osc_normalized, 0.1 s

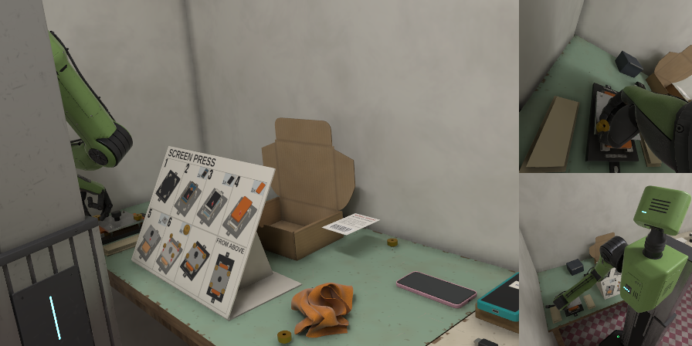R 263 -413 49, 1 1 -100, -59 -81 -2, 18, tips 13 31 124, 23 65 125, 7 63 125, -10 41 57. Base. Camera -1047 456 528, 60 -76 -26, -80 -59 -10

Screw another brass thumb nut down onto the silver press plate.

[-0.001, 0.004, -0.003, -0.003, 0.002, -0.014, 0.94, -0.006, -0.006, 0.001, 0.000, 0.000, 0.000, 0.000, 0.000, 0.000, 0.000, -0.003, 0.007, 0.000, 0.000, 0.000]
